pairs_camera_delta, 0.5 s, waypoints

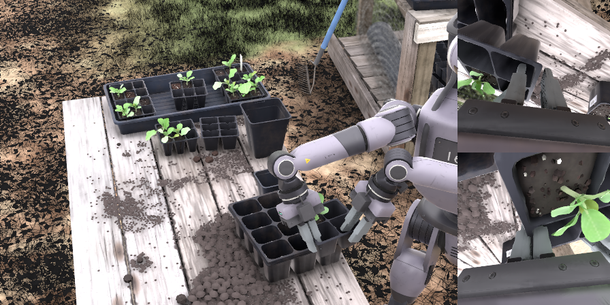R 203 217 1683, 38 90 22, 88 -43 21, 8. L 288 186 1682, -41 76 51, 42 65 -63, 26. Camera 1289, -2 -83 -56

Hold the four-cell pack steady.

R: position x=+0 y=+0 z=+0 rotation rx=+0.1 ry=+0.0 rz=+0.0 grip=-8 | L: position x=-7 y=+12 z=+7 rotation rx=-0.1 ry=-0.1 rz=+0.1
